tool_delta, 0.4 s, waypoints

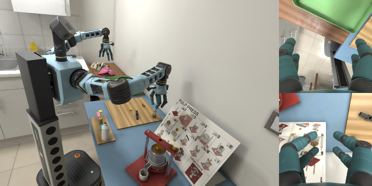R 153 471 814, 0 100 -2, -42 1 91, 30, tips 18 -23 131, 19 23 131, -19 23 131, -19 -23 131. L -273 376 1425, 0 100 0, 75 0 -66, 112, tips 19 66 131, 19 -66 131, -19 -66 131, -19 66 131. Base. Camera 1508, 4 45 89, 100 -10 0

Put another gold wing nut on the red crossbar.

R460635548498499422499t500500499i500501500m500500500r500500500 L500500500500500500500 B500500500
